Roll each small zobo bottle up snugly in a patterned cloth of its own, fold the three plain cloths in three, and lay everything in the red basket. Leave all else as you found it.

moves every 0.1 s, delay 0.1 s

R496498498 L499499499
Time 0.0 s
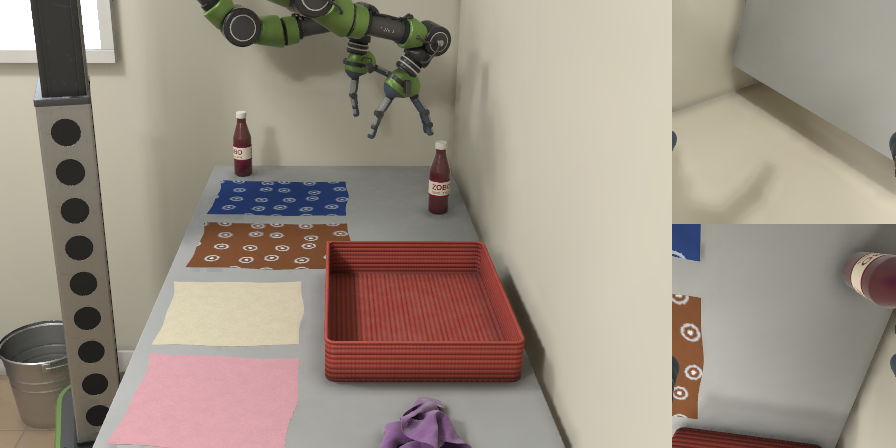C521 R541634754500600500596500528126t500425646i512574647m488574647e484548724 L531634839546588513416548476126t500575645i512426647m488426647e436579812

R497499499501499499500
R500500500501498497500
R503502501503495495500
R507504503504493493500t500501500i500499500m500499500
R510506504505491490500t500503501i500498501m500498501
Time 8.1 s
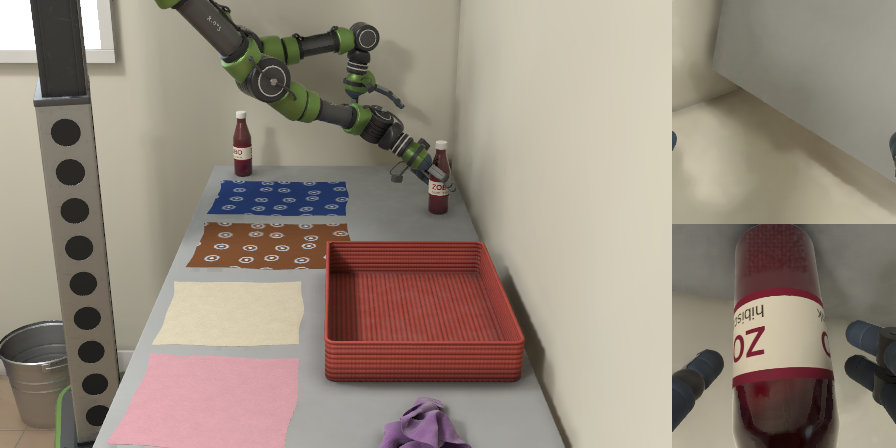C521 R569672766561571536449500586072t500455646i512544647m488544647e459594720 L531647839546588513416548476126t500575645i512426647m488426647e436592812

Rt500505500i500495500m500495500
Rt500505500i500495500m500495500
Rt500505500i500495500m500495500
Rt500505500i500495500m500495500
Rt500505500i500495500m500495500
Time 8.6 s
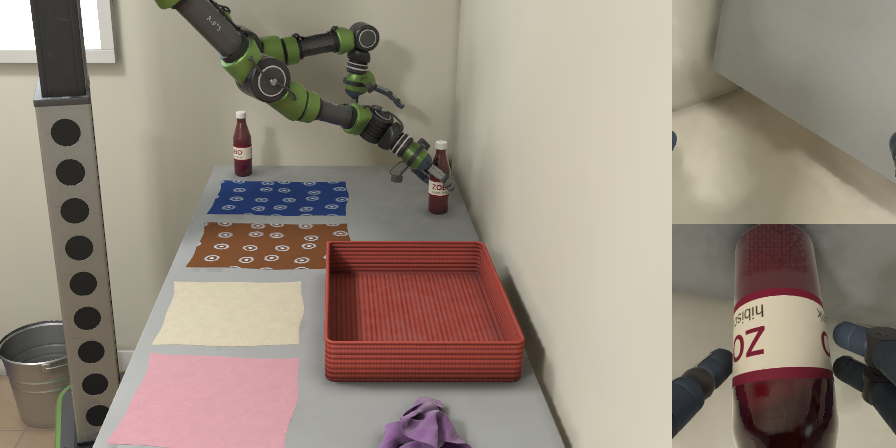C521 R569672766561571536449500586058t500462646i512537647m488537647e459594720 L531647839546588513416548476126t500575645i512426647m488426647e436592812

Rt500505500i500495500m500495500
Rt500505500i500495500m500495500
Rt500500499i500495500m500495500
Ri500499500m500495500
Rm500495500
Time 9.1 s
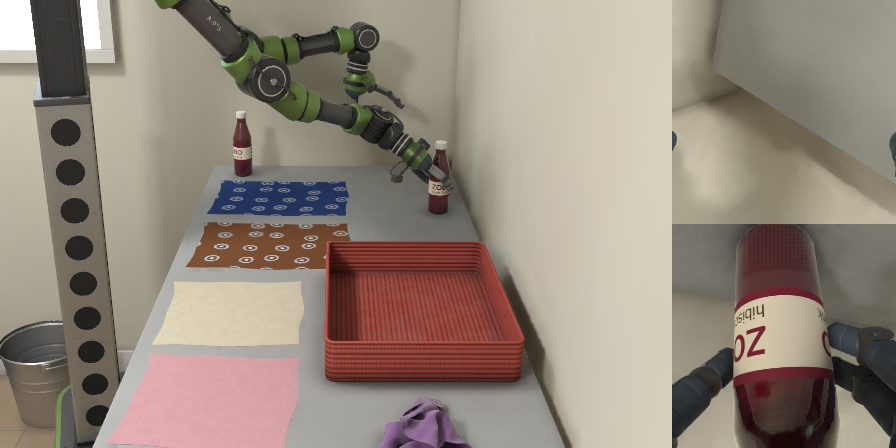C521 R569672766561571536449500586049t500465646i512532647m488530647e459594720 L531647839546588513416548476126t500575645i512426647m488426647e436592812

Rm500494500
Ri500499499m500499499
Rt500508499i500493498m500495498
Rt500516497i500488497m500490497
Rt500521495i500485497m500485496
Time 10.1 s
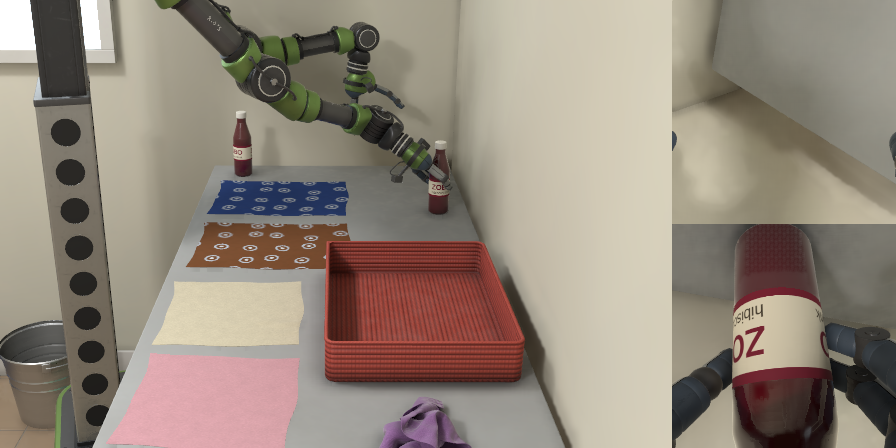C521 R569672766561571536449500586044t500467645i512530646m488526646e459594720 L531647839546588513416548476126t500575645i512426647m488426647e436592812

hold
hold
hold
R497498499
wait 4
R499495498e503495501 L499497499
R499489498e503488501 L499490499e502489501
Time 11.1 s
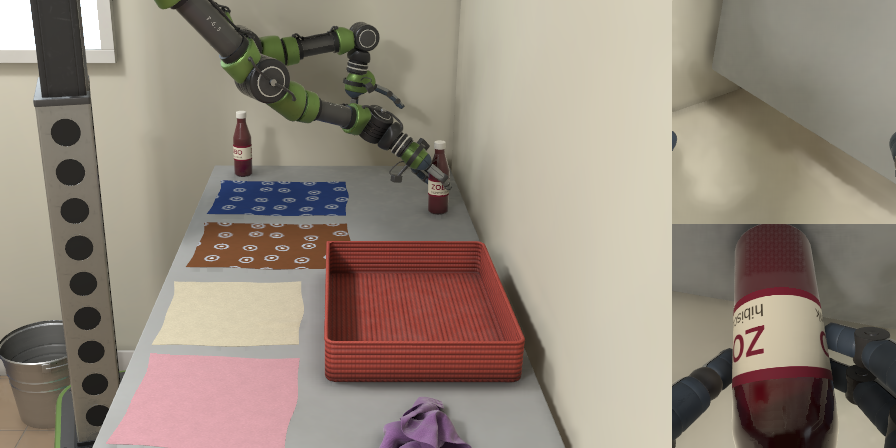C521 R569672766561571536449500586043t500467645i512530646m488526646e459594720 L531647839546588513416548476126t500575645i512426647m488426647e436592812

R499480499e503480501 L499481499e502480501
R499471499e502474501 L499473499e502474501
R498467499e501472500 L498471500e503470501
R497471499e503470502 L498474500e503470501
R497480499e505475503 L498482500e503478501
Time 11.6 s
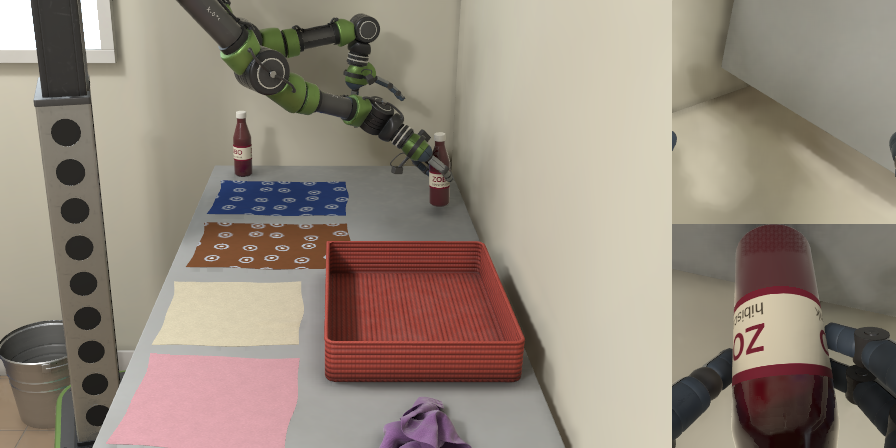C521 R569665766561571536449500586043t500467645i512530647m488526646e458589720 L531640839546588513416548476126t500575645i512426647m488426647e436586812

R498489499
hold
L499498499
hold
hold
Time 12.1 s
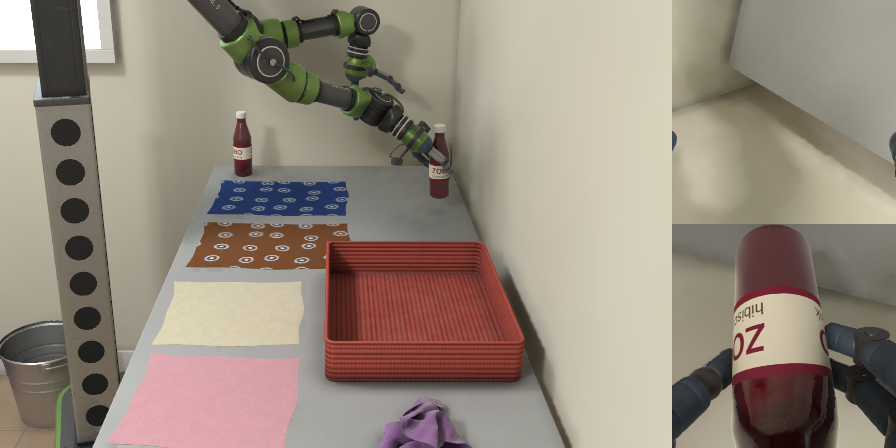C521 R569660766561571536449500586043t500467645i512530647m488526646e458583720 L531636840546588513416548476126t500575645i512426647m488426647e436581812

hold
B499499498
B492493487
B481483470
B469473453
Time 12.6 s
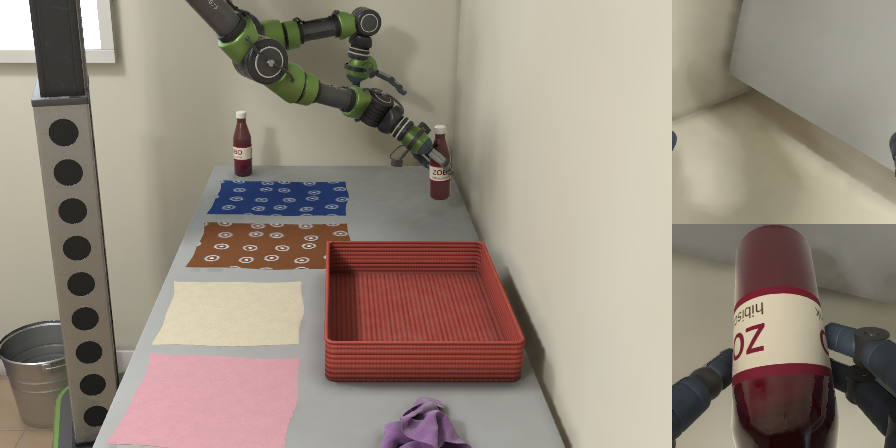C521 R568661760562571534452500587043t500467645i512530647m488526646e457583717 L532637834546588512415548477126t500575645i512426647m488426647e437581810

B461467442
B458465438
B461467441
B468473450
B478482465
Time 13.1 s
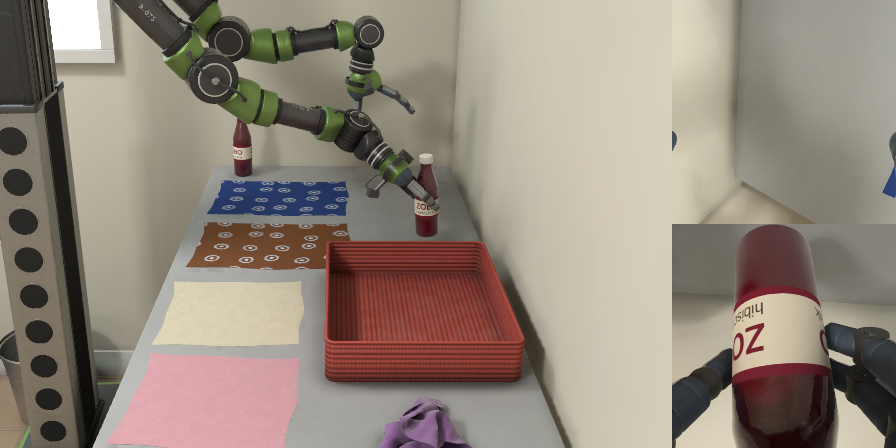C521 R552660694568570521471499596043t500467645i512530647m488526646e436584680 L532635774548588503412548496126t500575645i512426647m488426647e435582775

B490492484
hold
hold
Ri500484495
hold
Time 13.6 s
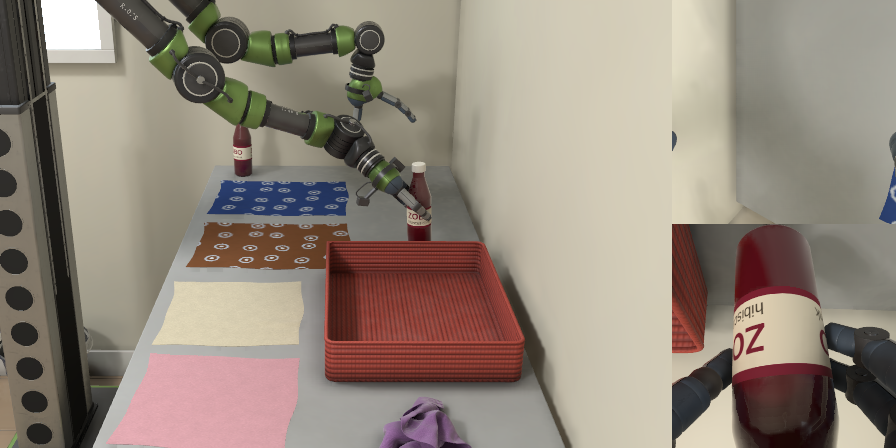C521 R548660685568571518475500597043t500467645i512530647m488526646e430582671 L533637766548588500412548500126t500575645i512426647m488426647e434580765

hold
hold
hold
hold
hold
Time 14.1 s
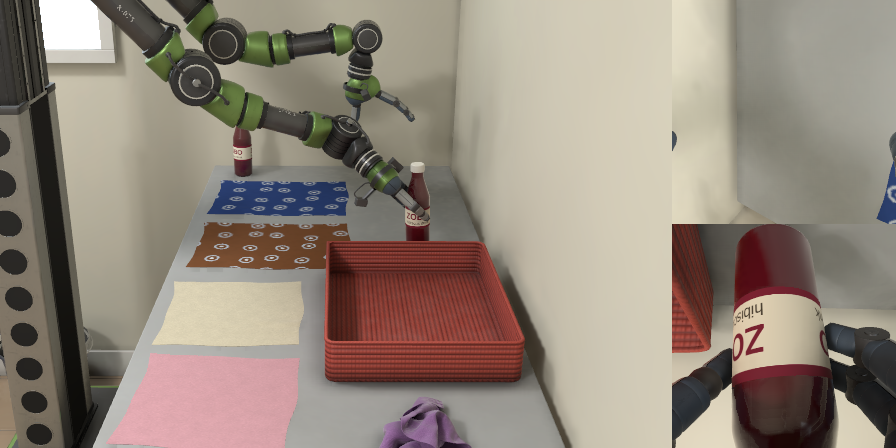C521 R548660683569570518475500597043t500467645i512530646m488526646e429583670 L532636764548588500412548500126t500575645i512426647m488426647e433581764

hold
hold
hold
R494496500501501501500 L496500498500498499500t500499500i500501500m500501500
R491496501502502502500 L496503498500496498500
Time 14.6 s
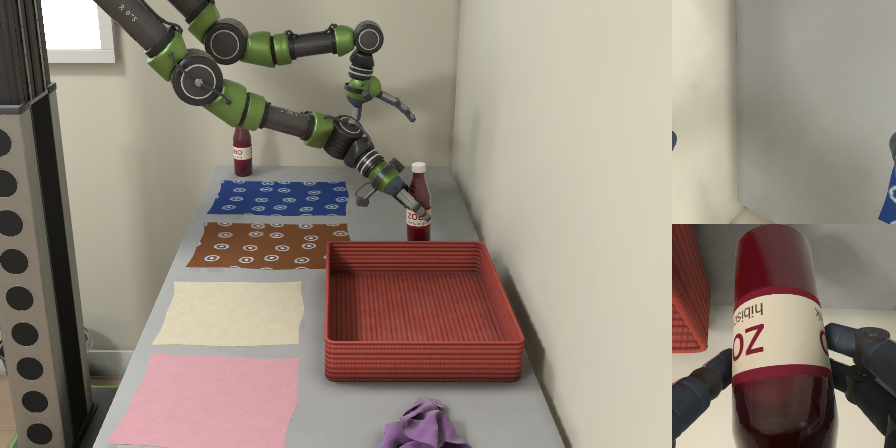C521 R548660684569571518475500597043t500467645i512530646m488526646e429583670 L532636765548588500412548500126t500575645i512426647m488426647e434581764

R487496504504504504500 L494506497500493497500t500495501i500504501m500504501
R482496506505505505500 L493509496500491496500t500497500i500503500m500503500
R478494508506506507500 L489511495500488496500t500493502i500505502m500505502
R473494508508508508500 L487512494500485495500t500499499i500502499m500502499
R469493510509509510500 L483515493500482494500t500496501i500503501m500503501
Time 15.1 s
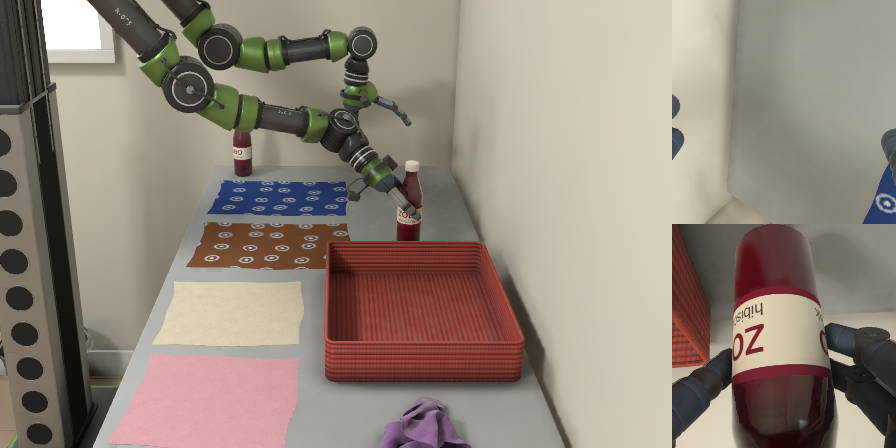C521 R542659686565574518481493598043t500467645i512530646m488526646e425587670 L530640764551586506415552490121t500569647i512431648m488431648e430584764

R466494511510511511500 L481516492499480493500t500488503i500509502m500509502
R465495512511511512500 L478517492499479493500t500498500i500501500m500501500
R465495512511511512500 L476517493498478493500t500494501i500505501m500505501
R465496512512511512500 L474517493497478494500t500505497i500497498m500497498
R466496512512511512500 L472516493496478494500t500501498i500500498m500500498
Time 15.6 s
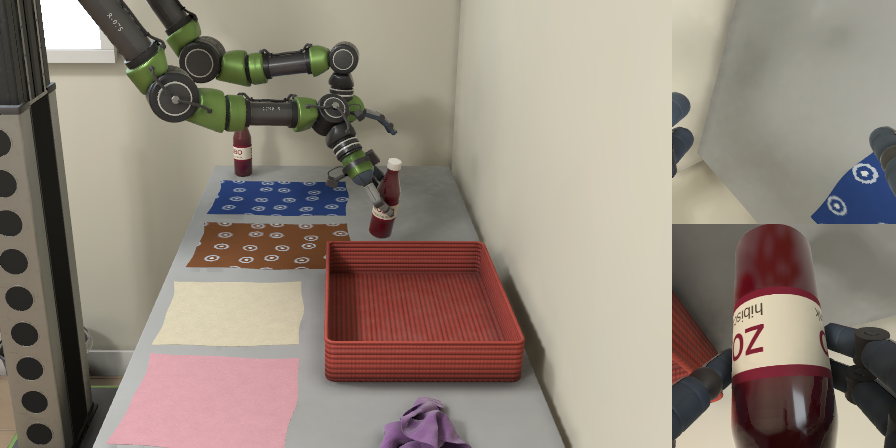C521 R531658689557580519496479598043t500467645i512530646m488526646e417592669 L523646762555581519425558469110t500563648i512436648m488436648e419592761

R466497511512511513500 L470515493496478495500t500501498i500500498m500500498
R468497511511511513500 L468515493496478495500t500497499i500503499m500503499
R470498510511512513500 L467515492495478495500t500496500i500504500m500504500
R471499510511512512500 L466515493494478495500t500495500i500505500m500505500
R472500509511512512500 L465514493494478496500t500495500i500505500m500505500
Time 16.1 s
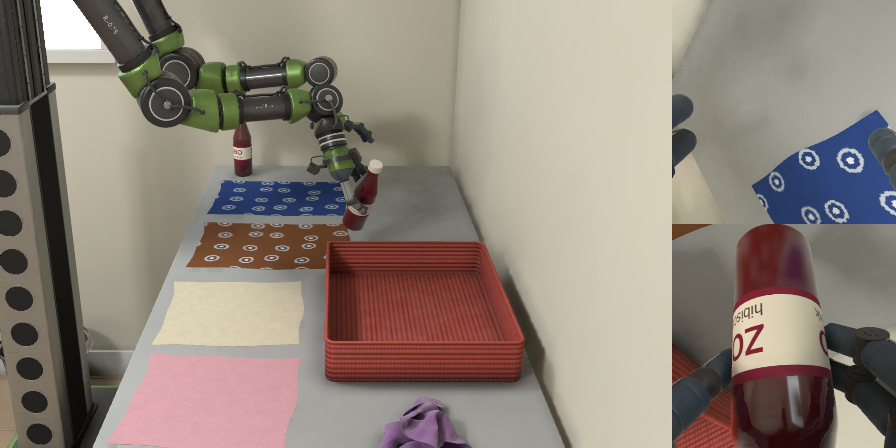C521 R517658695545586525519464591043t500467645i512530646m488526646e413594669 L511653759553579532444560443105t500561646i512439647m488439647e406598760

R473500509512511512500 L464514493493478496500t500495500i500505500m500505500
R474500508512511512500 L463513492493478497500t500496500i500505500m500505500
R474501508512511512500 L462513492492478497500t500494501i500505501m500505501
R475501507511512512500 L461513492492478498500t500497500i500503500m500503500
R475502507511512513500 L460513492492478498500t500495500i500504500m500504500
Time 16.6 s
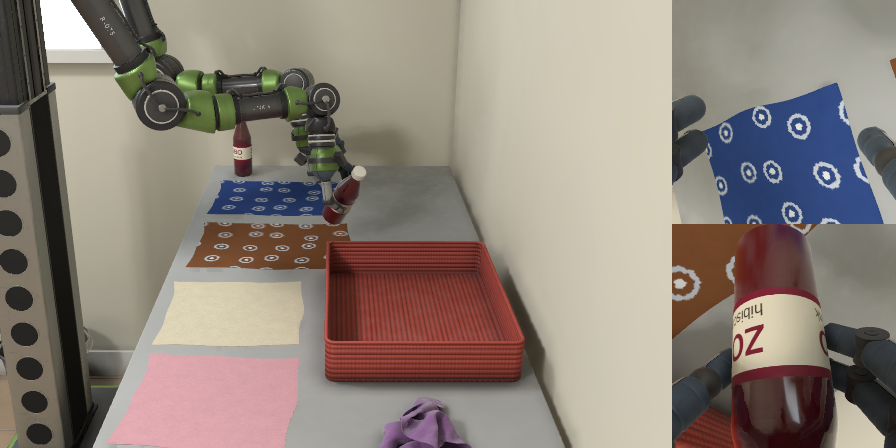C521 R506659698536588532539455580043t500467645i512530646m488526646e411596667 L496659756545580540468556424090t500554646i512446647m488446647e392603761

R476502508511512513500 L459513492491479498500t500486499i500511500m500511500
R476503508512511512500 L459513491491479498500t500496500i500504500m500504500
R476503508512511512500 L458513491490479499500t500497500i500503500m500503500
R475503507512511512500 L458512491490479500500t500494500i500506500m500506500
R475504507511511512500 L458511490489479500500t500500499i500502500m500502500
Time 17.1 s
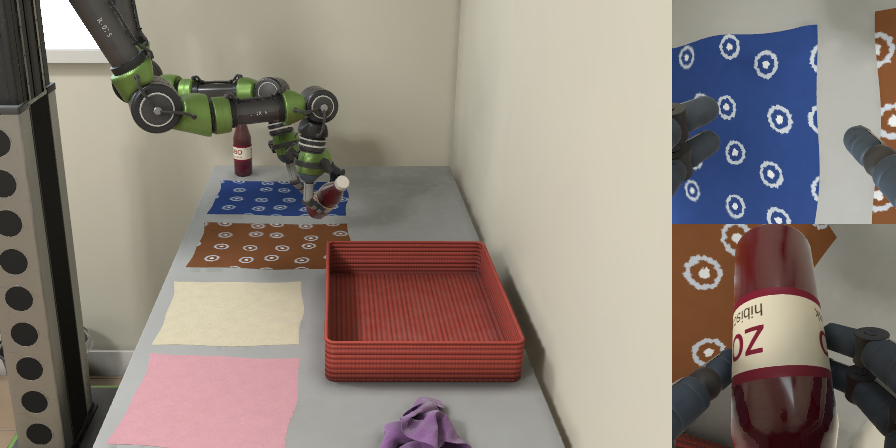C521 R497660702527587541559452565043t500467645i512530646m488526646e409597666 L480664753535584541494546411076t500546646i512453647m488453647e378605762

R475504507511511513500 L459511490489480500500t500499500i500503500m500503500
R474505507511511512500 L459510489489480500500i500501500m500501500
R473505507512512513500 L459510489489480501500t500498500i500504500m500504500
R472506507512512513500 L459508489488480501500t500494500
R471506507512511513500 L458508489488480502500t500497500
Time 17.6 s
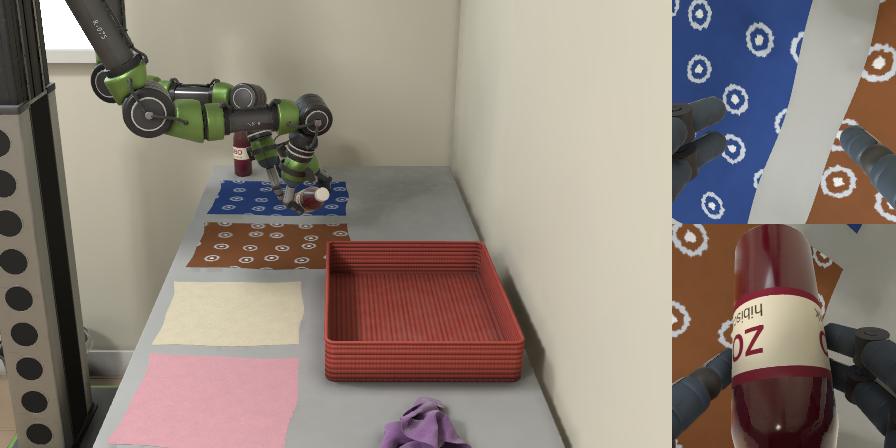C521 R486663705519584550576455546043t500467645i512530646m488526646e406598663 L464669748523590536520532407068t500543645i512458647m488458647e365606765

R470509508511511512500 L459507488487481502500t500495500i500504500m500504500
R469512508511511512500 L460506487487481502500t500488498i500510499m500510499
R469515508511511512500 L460505487487481503500t500498500i500501500m500501500
R469518507512511512500 L461504487487481503500t500491499i500508499m500508499
R469521507512512512500 L461502487487481504500t500502501i500501500m500501500
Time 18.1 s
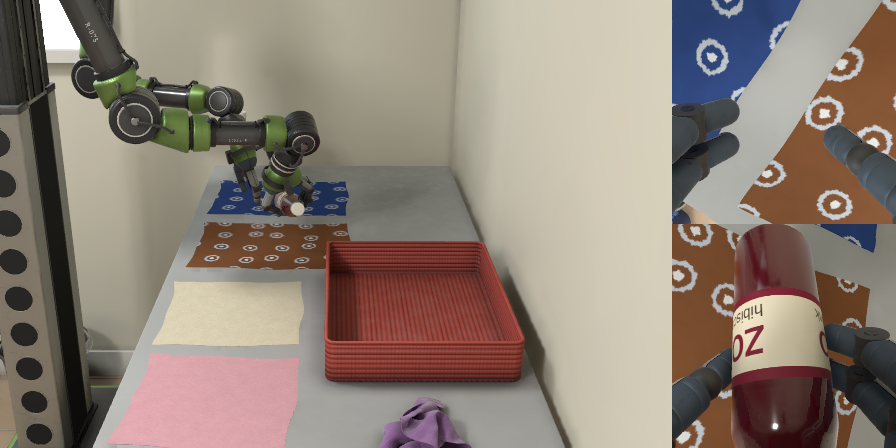C521 R476667708514579559588462529043t500467645i512530646m488526646e400601661 L449671744514596526541518411051t500533645i512465646m488465646e352604770

R469523506512512512500 L463501487486482504500t500500501i500503500m500503500
R471523506511511511500 L465499487487483504500
R473522505510510511500 L469499488488485503500t500499500i500500501m500500501
R477519505508508509500 L473498489489487503500t500495499i500502500m500502500
R480517504507507508500 L478499491491489503500t500498500
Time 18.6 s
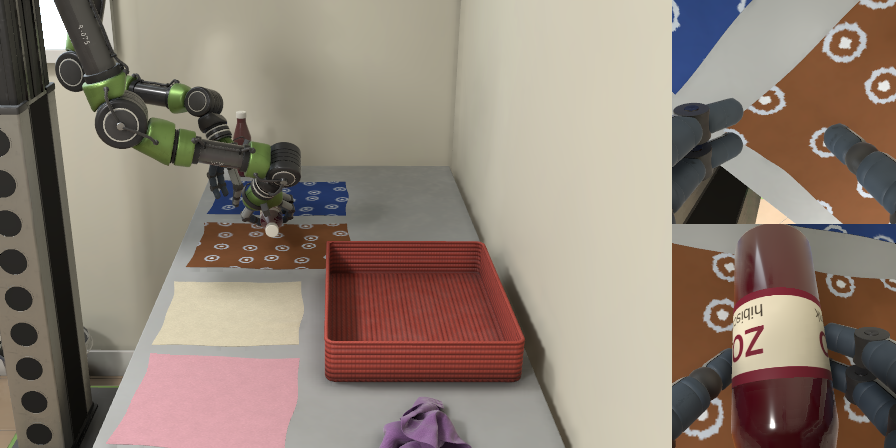C521 R463677711512571570597475508043t500467645i512530646m488526646e394603658 L434672737504600509563505422049t500533646i512467647m488467647e342601774

R484513503505506506500 L483499493493491502500t500496499i500504499m500504499
R488509502504504504500 L487499495495494502500t500501500i500501500m500501500
R492505501 L491499497496496501500
R495502500501501501500i500484496m500486497 L495499498
hold
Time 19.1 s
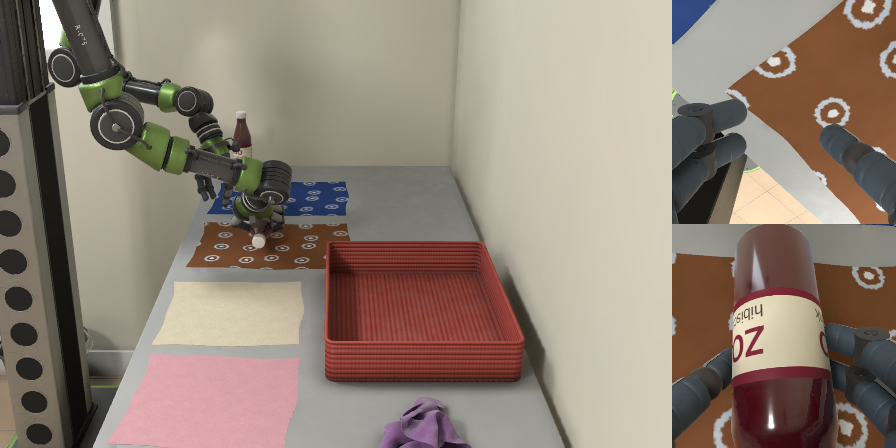C521 R458681712512567573598482500043t500467645i512530646m488526646e392603658 L428672735500600500571500429044t500531645i512469647m488469647e336599777

L499499500500500500500
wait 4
R500499500 L498499499
R500500500
hold
hold
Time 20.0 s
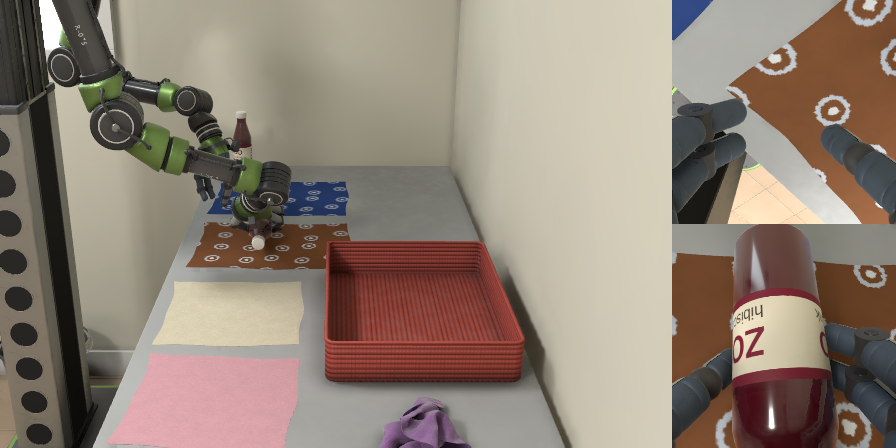C521 R458682713512567573598482500043t500467645i512530646m488526647e392603658 L428671735500600500571500429045t500531645i512469647m488469647e336598777

hold
hold
R499500500
R499501500
R499503500
R500504500 L499500500
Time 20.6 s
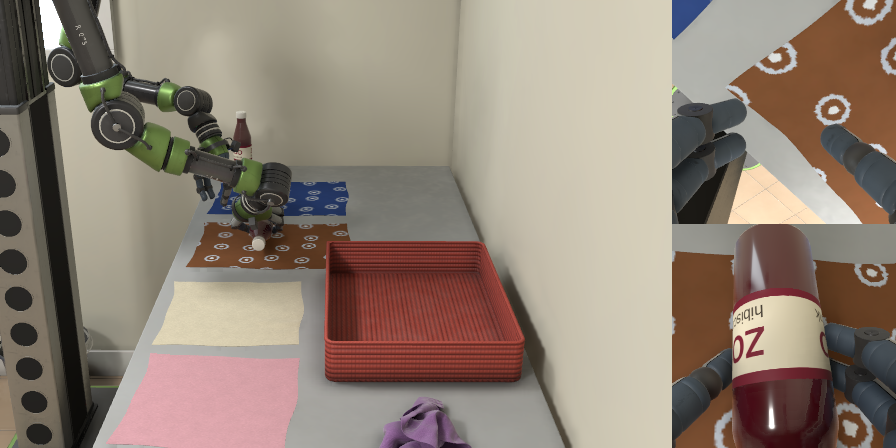C521 R458682713512567573598482500043t500467645i512530646m488526647e393603658 L428671735500600500571500429045t500531645i512469647m488469647e336598777

R500505499
R499505499
R499504499
R499504500
hold
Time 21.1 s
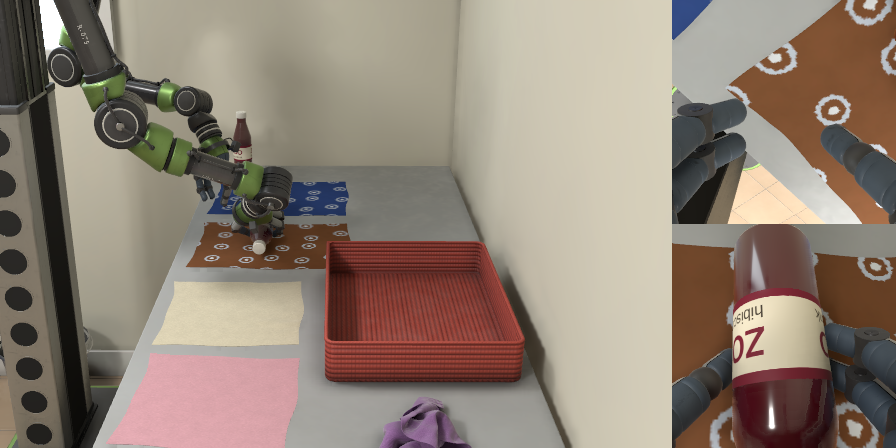C521 R458685713512567573598482500043t500467645i512530646m488526647e394603658 L428671735500600500571500429045t500531645i512469647m488469647e336598777

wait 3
Rt500510498i500492498m500493498
R499499499t500501500i500499500m500499500
Rt500499500i500501500m500501500
Rt500498500i500503500m500503500
Rt500497500i500504500m500504500
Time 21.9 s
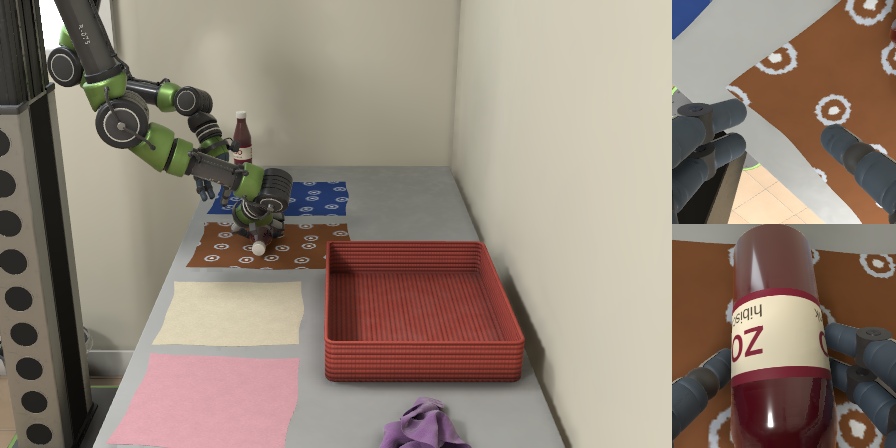C521 R458686713512567573598482500048t500465645i512531646m488528647e395602658 L428671735500600500571500429045t500531645i512469647m488469647e336598777

R499499500t500493500i500508500m500512500
Rt500487500i500511500m500518499
Rt500491500m500513499
Rt500497500
Rm500501500
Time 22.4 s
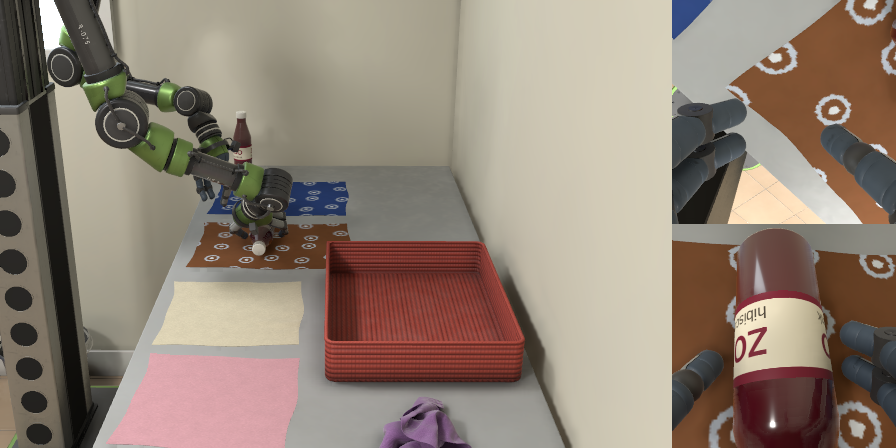C521 R458685713512567573598482500073t500453645i512542646m488544646e395602658 L428671735500600500571500429045t500531645i512469647m488469647e336598777

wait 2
R499494499
R499488498 L499500500
R499480496
R498474495 L499501500
R499466492 L499502500
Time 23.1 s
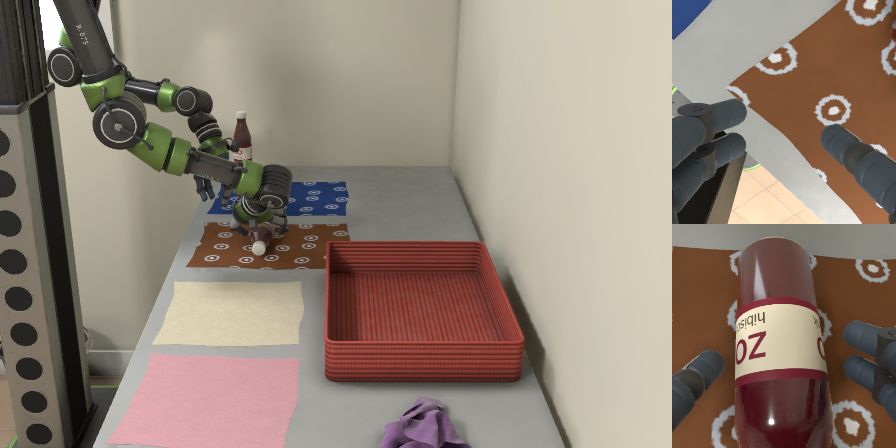C521 R458683712512567573598482500072t500455645i512544646m488544647e393603658 L428672735500600500571500429045t500531645i512469647m488469647e336598777

R498463490500501500500t500501500i500499500m500499500 L499502500t500499500i500501500m500501500
R497469489497505501500t500505500i500496500m500497500 L499503500t500500501
R494479489493510503500t500502500i500499500m500498500 L499503500
R492488490490515504500t500504500i500497500m500497500 L498503501
R490493492488518505500t500500501i500500501m500499500 L498503501
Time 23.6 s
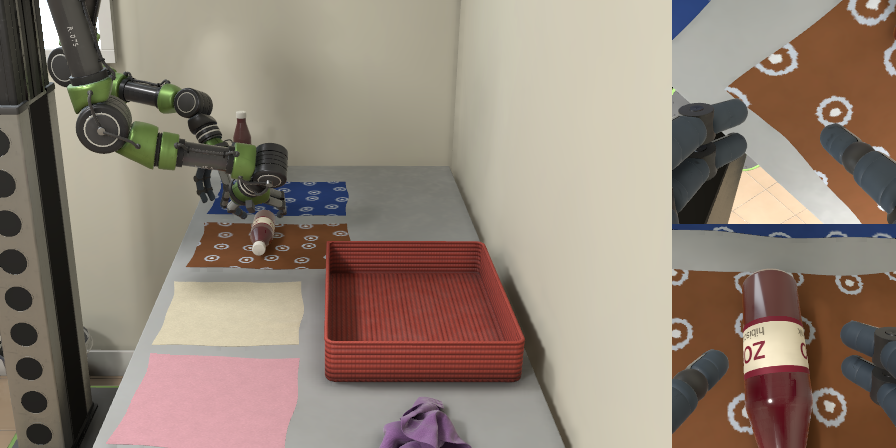C521 R458671709514568572598483498068t500457645i512542646m488543647e385605656 L428673735500600500571500429044t500531646i512470647m488470647e336598777

R490495494487519505500 L498503501t500500499
R490496496487519505500m500499500 L498503500t500499499
R491497496487519505500i500499500 L499503500
R490498496488519505500i500500499 L499504500
R491498496488519504500t500504499i500497499m500497500 L499504500
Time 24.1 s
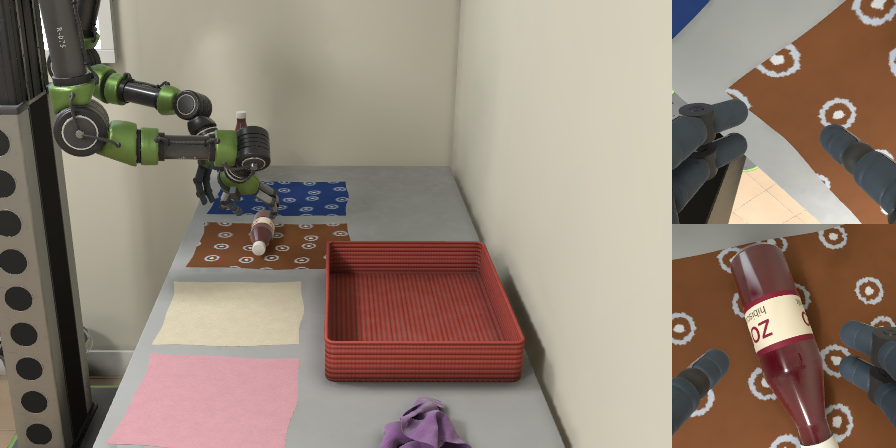C521 R454669705525582552596487474067t500457646i512542647m488541647e374606655 L427674735500600500571500429043t500531645i512470647m488470647e336598777

R490498496488519504500t500502500i500498500m500498500 L499504501
R490498495489520504500t500505499i500496500m500495500 L499504501
R489498494490521504500t500501500i500499500m500499500 L499503500i500501500m500501500
R489499493490521504500 L499503500
R488499492491521504500i500499500m500501500 L499503500
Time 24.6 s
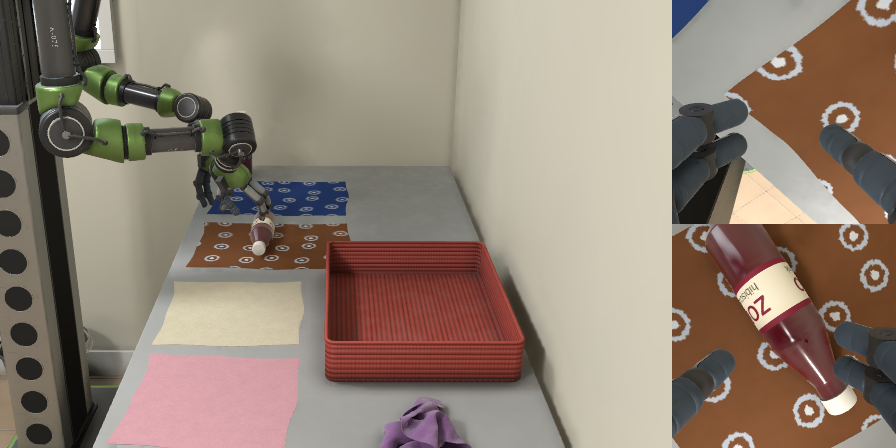C521 R451669703531590530586487451059t500461645i512538647m488538647e367606653 L427676735500600500571500429043t500531645i512470647m488470647e336599777

R488500492491521504500i500499500m500499500 L499504500
R489500492492522504500t500501500m500499500 L499504500
R489499492493522503500t500504500i500497500m500497500 L499504500
R489499492493523503500t500502500i500498500m500498500 L499504500
R488499492494522503500t500504500i500496500m500497500 L499504501t500499500
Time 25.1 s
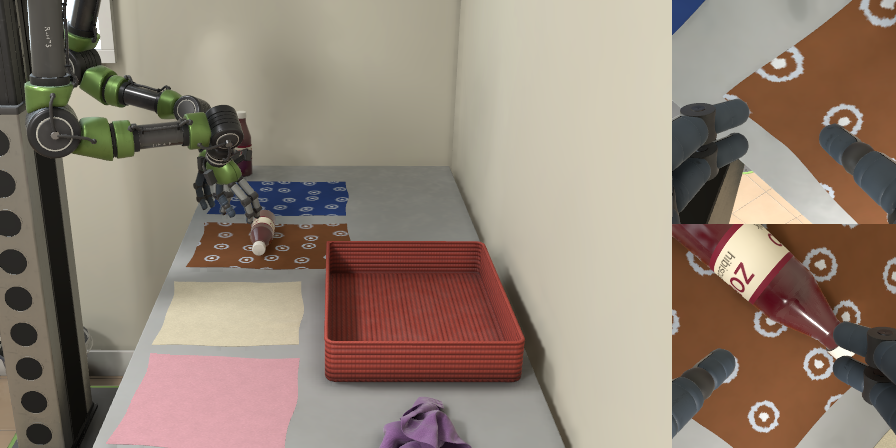C521 R447669699532594509569484429058t500462645i512537647m488537647e362605650 L427677735500600500571500429043t500531645i512471647m488471647e337599777

R488500491495523503500t500501500i500499500m500499500 L499503501
R488500491496523503500 L499503501
R489500491497523503500t500501500i500499500m500499500 L499503500
R488500491498523503500t500501500 L499504500
R488501491499523503500 L499504500i500501500m500501500
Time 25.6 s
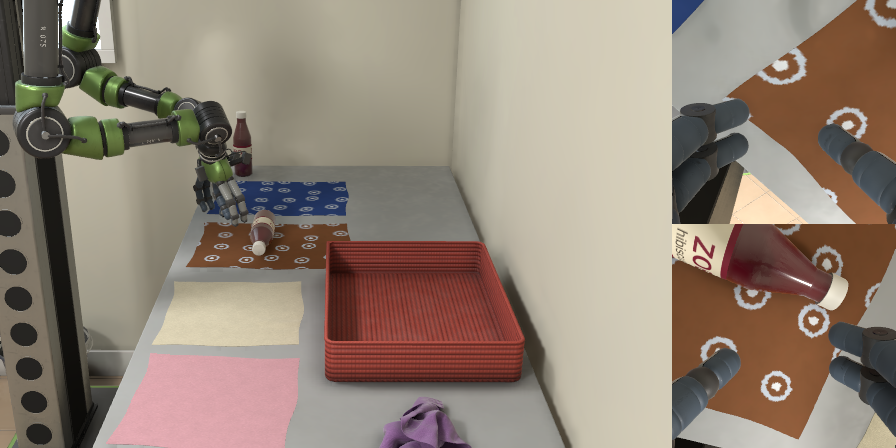C521 R442669696528596493544481413054t500464646i512535647m488535647e357604647 L427679736500600500571500429042t500530645i512471647m488471647e337599776

R488501491500523503500t500504499i500497499m500497499 L499504500
R488503491501523502500t500501500i500499500m500499500 L499504500
R488503491501524502500t500504500i500497500m500497500 L499504500
R489504492501524502500t500500501i500500501m500500501 L499503500
R489504492501524502500t500504500i500497500m500497500 L499503501
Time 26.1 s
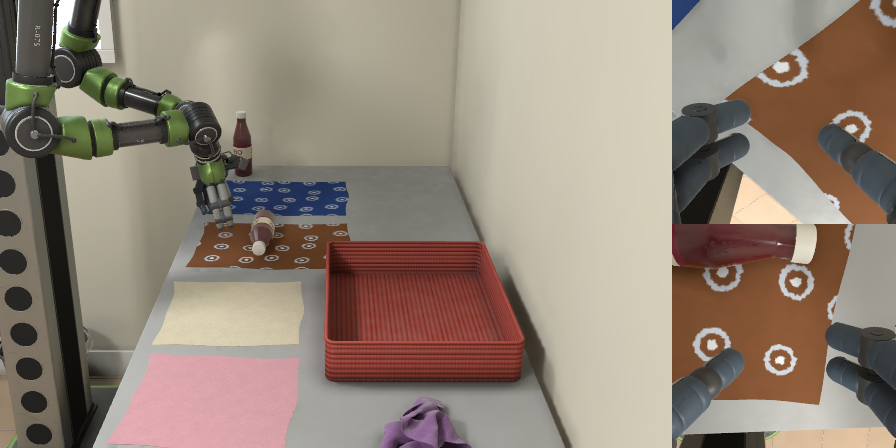C521 R438670692520597485515482403049t500467645i512533646m488533646e352603645 L427681736500600500571500429041t500530645i512472647m488472647e337599776

R489505492501523502500t500501500i500499500m500499500 L499503501
R489505492501523502500t500500499 L499504501t500496499i500503499m500503499
R489505492502523502500t500499500i500499500m500499500 L499504500t500501500i500501500m500501500
R490504493503523502500 L499504500t500500501
R490504494505523502500 L499504500t500501501
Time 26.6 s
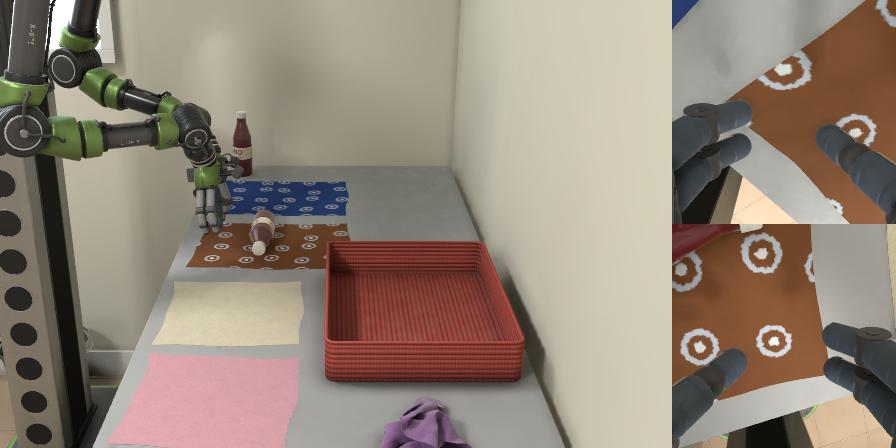C521 R433672688511598481484483403045t500469645i512531647m488532647e349602642 L426682736500600500571500429038t500528645i512473646m488473646e337599776

R491503494506523502500t500504499i500497499m500497499 L499504500
R491503494507522501500t500502500i500498500m500498500 L499504500t500499500
R491503494508522501500t500504499i500497499m500497499 L499504501
R491504493508521501500t500500501i500499500m500499500 L499504501
R491505494509521501500t500503500i500498500m500498500 L499503501
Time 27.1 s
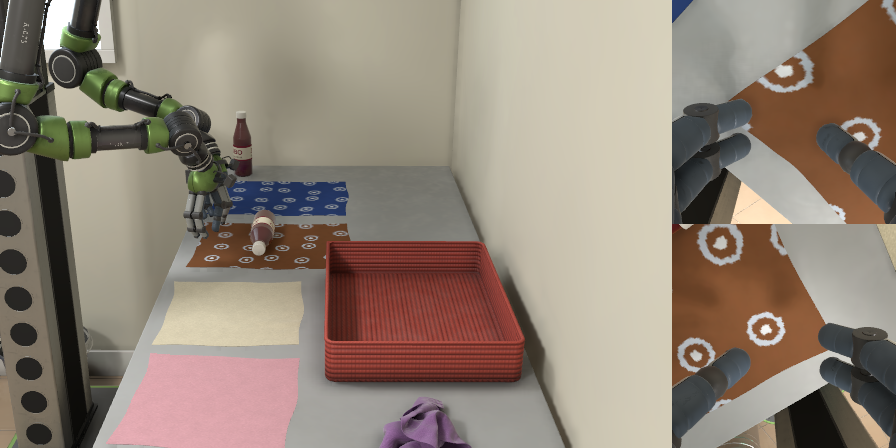C521 R430673686504599486457489410041t500471645i512529646m488529646e343601640 L426684736500600500571500429039t500529646i512472646m488472646e337599776

R492507494509520500500t500500501 L499503500
R493511495508518500500t500504499i500498500m500498500 L500503500
R494516496507515500500t500499500i500500501m500499500 L500503500
R496522497t500499500
R498526499502505500500 L499502501
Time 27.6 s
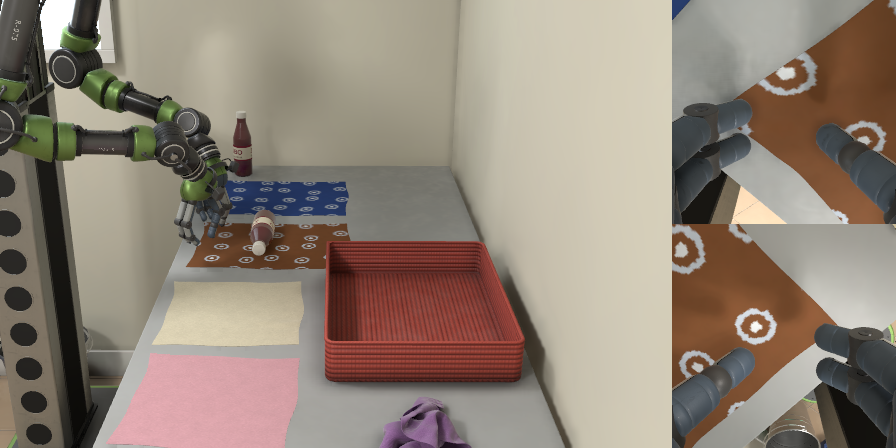C521 R427676684500600497434498425036t500473645i512527646m488527646e338599640 L426685736500600500571500429039t500529646i512472646m488472646e338599776

R499525499501502500500
R500521500
R500514500 L500501500
hold
hold
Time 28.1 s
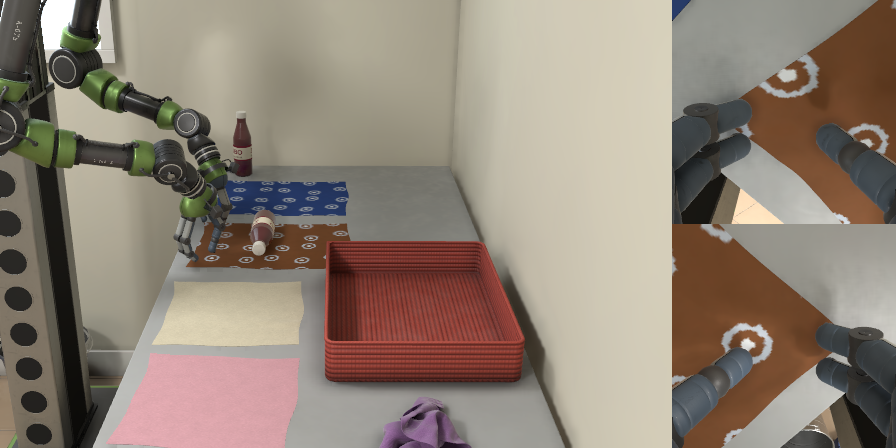C521 R426686684500600500429500429038t500472645i512527647m488527646e339599641 L426686736500600500571500429039t500529646i512472646m488472646e338599776

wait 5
R500500500
hold
hold
R500501501 L500501500
R501502501 L500502500
R501503501499500500500 L501503500501500500500
R502503501499500501500 L502503499
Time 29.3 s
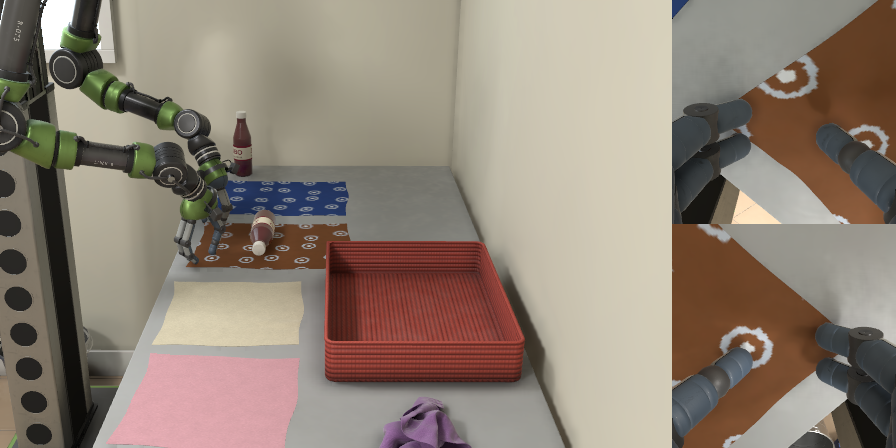C521 R426687684500600500429500429038t500472645i512527647m488527646e339599641 L426686736500600500571500429039t500529646i512472646m488472646e338599775

R502503502 L502503499501500501500
R502503502499500501500 L502503499
R502503502 L502503500
R501503501 L502503500
hold
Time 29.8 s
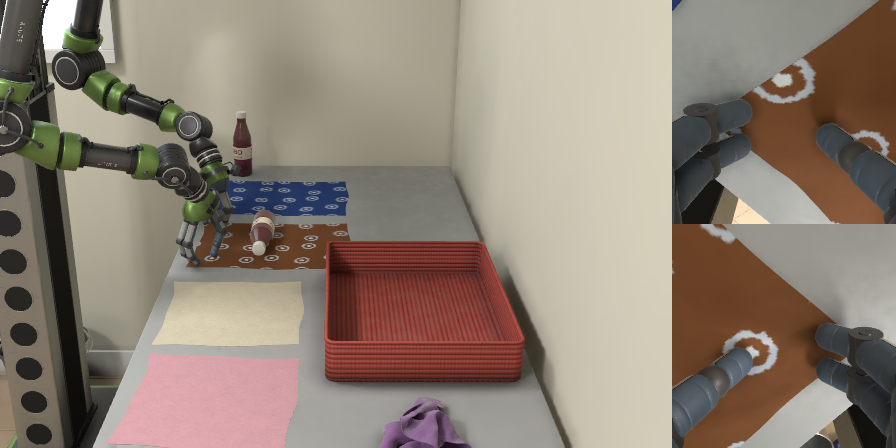C521 R427688685499600499429499429038t500472645i512527647m488527646e341600641 L427688736499600501571501429039t500529646i512472646m488472646e339600775

hold
Ri500499499
L500502500501500501500
hold
hold
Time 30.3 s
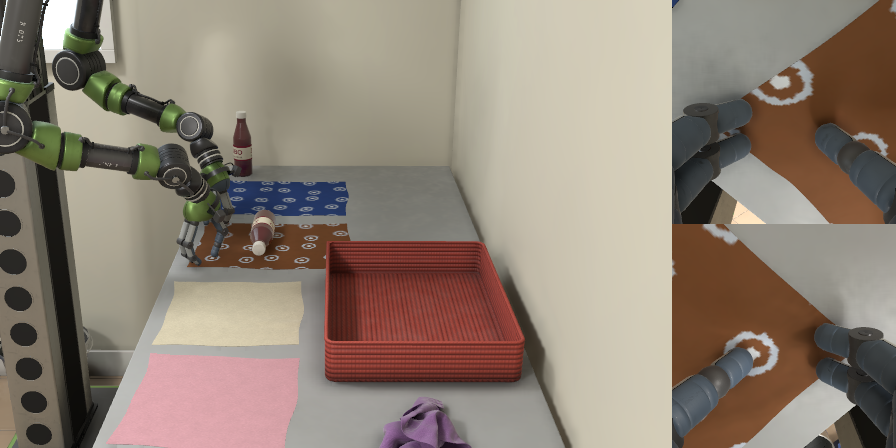C521 R427688685499600499429499429037t500472645i512527646m488527646e342600641 L427688736499600501571501429038t500528645i512472646m488472646e340600775

Ri500501501
hold
R500501500t500502500i500499500m500499500 L500501500t500497500i500502500m500502500
R500502501t500509498i500494499m500494499 L501501500t500489497i500508498m500508498
R501502502t500516495i500488497m500488497 L502502499t500480493i500515496m500515496
R501501502t500524490i500481494m500481494 L502501498t500473488i500522493m500522493
R502500502t500524489i500480493m500480493 L502500498t500478490i500519494m500519494
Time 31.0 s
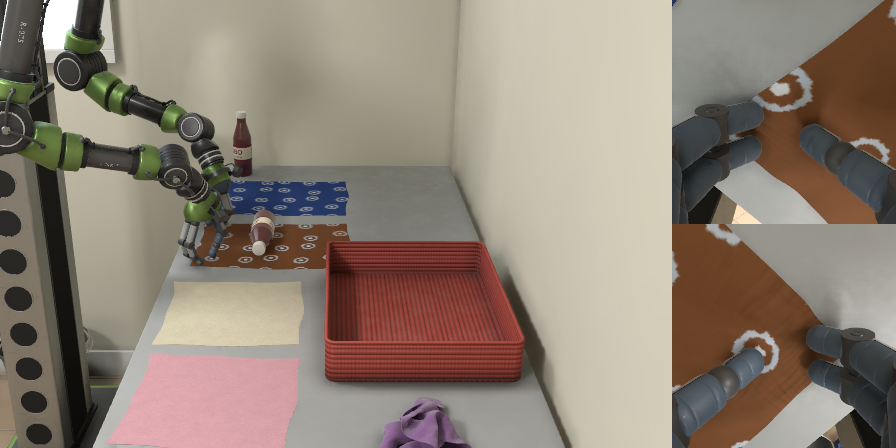C521 R428689685499600499429499429019t500483642i512519645m488519644e342600641 L428688736499600502571502429014t500514641i512483644m488483644e341600775

R502500503t500516494m500485496 L502499497t500489496i500512497m500512497
R502500503t500504501i500494500m500495500 Lt500517510i500489506m500489506
R502500503t500483510i500511506m500511506 L502500497t500516509i500489506m500489506
R503499502t500485508i500510505m500509505 L502500498t500513507i500492504m500492504
R502500502t500488506i500508504 L502500497t500504503
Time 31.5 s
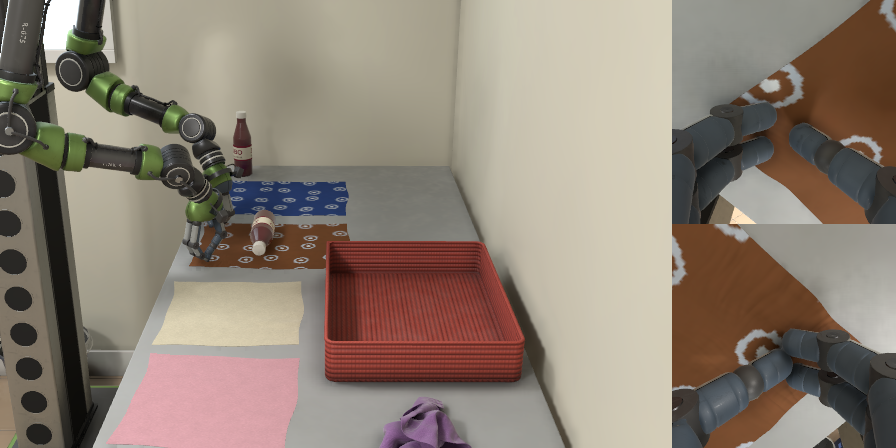C521 R428689686499600499429499429002t500492642i512510644m488510644e343601641 L429688735499600502571502429011t500514644i512486646m488486646e342601775

R502500502t500497502i500502502 L502501498t500499500i500501500m500502500
R502501502t500508497i500492498m500494498 L502501497t500489495i500510496m500510496
R502501502t500518491i500485494m500486494 L503501498t500480489i500518492m500518492
R502501503t500523487i500480491m500481491 L503501497t500478488i500519492m500519492
R502500503t500517490m500485493 L503500498t500486492
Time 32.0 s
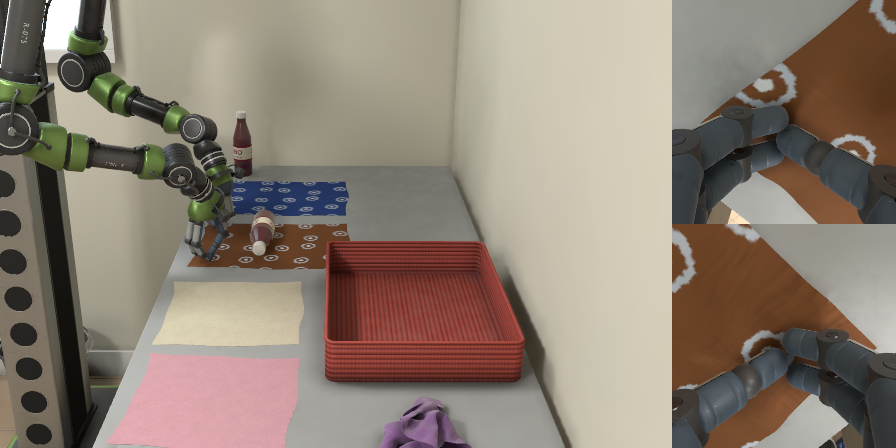C521 R430689687499600499429498429000t500497639i512505643m488506642e344601642 L430688734499600502571502429000t500502639i512496642m488496642e343601775

R502500503t500512494m500489495 L502500498t500510507i500493505m500494505
Rt500491508i500504505m500505505 L501499498t500509508i500496505m500496505
Rm500504505 Lt500507506i500497504m500498504
Rt500494506i500502504m500502504 Lt500500503i500501502m500502502
Rt500500502i500498501m500498501 Lt500498501i500504500m500504500
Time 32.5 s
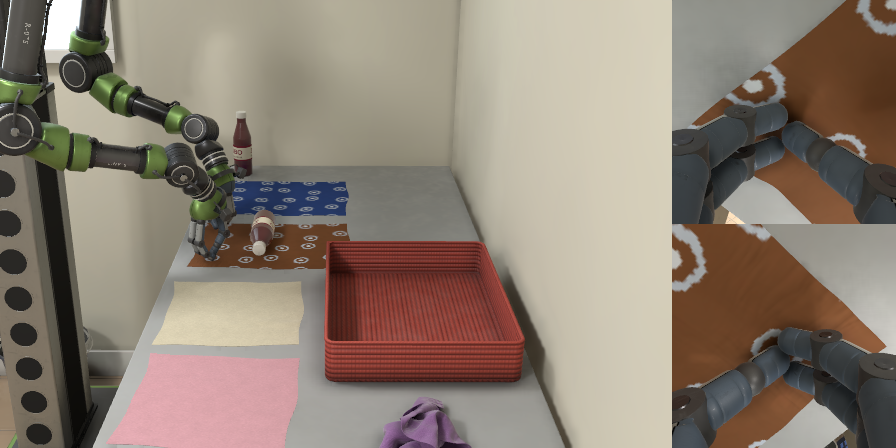C521 R430688688499600499429499429000t500494644i512505646m488506645e345601642 L431688733499600502571502429000t500508645i512493646m488494646e344601775

Rt500502501i500497501m500497501 Lt500497501i500505500m500505500
Rt500503501i500496501m500496501 L499502500t500496500i500505500m500505500
Rt500504500i500495500m500495500 Lt500495500
Rt500507497i500494497m500494497 L499503501500500500500t500491495i500508496m500508496
Rt500518490i500485492m500485492 L499503501t500480488i500516491m500517491
